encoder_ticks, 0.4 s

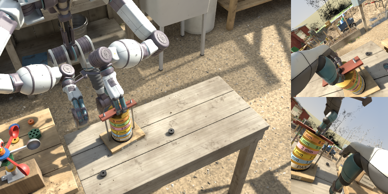R joints 84 49 -128 136 -24 -105 120, 503 -193 933, 59 -13 -79, 77 -18 61, 119, tips 21 -14 151, 33 130 154, 9 130 155. L joints 57 21 -60 117 13 -101 63, 621 -50 1005, 8 3 -100, -100 -1 -8, 33, tips 22 -30 154, 33 -83 154, 9 -83 155. Torso joints 547. Base. Camera 1568 -449 2088, -61 36 -71, 55 83 -5
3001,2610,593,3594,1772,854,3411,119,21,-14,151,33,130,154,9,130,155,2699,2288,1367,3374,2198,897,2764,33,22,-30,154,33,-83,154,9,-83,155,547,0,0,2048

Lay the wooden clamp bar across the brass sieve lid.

3001,2611,594,3594,1772,854,3411,119,21,-14,152,34,130,154,9,130,155,2697,2290,1367,3372,2196,901,2764,18,23,-43,150,34,-76,153,9,-78,153,547,0,0,2048
